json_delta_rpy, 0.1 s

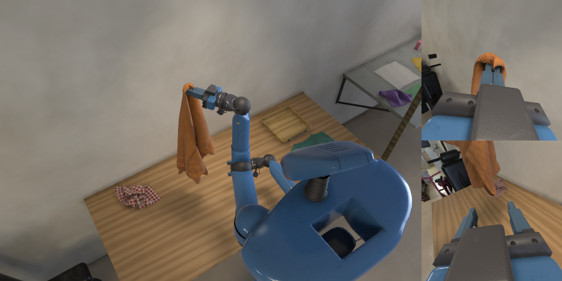R 610 -46 1100, 49 84 -24, 87 -50 0, 65. L 646 131 1745, 82 57 4, 57 -82 0, 5. Base. Camera -346 618 2741, 56 -32 -77, -53 -85 -3

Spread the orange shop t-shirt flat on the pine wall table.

{"right": {"position": {"x": 6.4, "y": 10.2, "z": -3.4}, "rotation": {"roll": 0.2, "pitch": -0.1, "yaw": 0.0}, "grip": 0.66}, "left": {"grip": 0.02}}
